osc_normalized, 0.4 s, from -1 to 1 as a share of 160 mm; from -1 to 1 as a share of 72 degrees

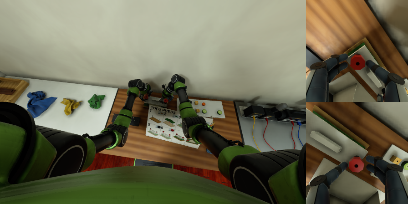R 577 -56 112, 1 -1 -100, 55 -84 1, 43, tips 0 -31 146, 12 29 147, -12 29 147. L 595 116 113, -1 0 -100, 66 -75 -1, 42, tips 0 30 145, 12 -30 146, -12 -29 147. Base. Camera 100 7 956, 47 5 -88, 10 -99 0

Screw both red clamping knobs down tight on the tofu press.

[-0.002, 0.004, 0.001, 0.001, 0.004, 0.301, 0.32, 0.000, 0.000, 0.000, 0.000, 0.000, 0.000, 0.000, 0.000, 0.000, 0.004, -0.007, 0.003, 0.002, -0.005, 0.297, 0.33, 0.000, 0.000, 0.000, 0.000, 0.000, 0.000, 0.000, 0.000, 0.000, 0.000, 0.000, 0.000]
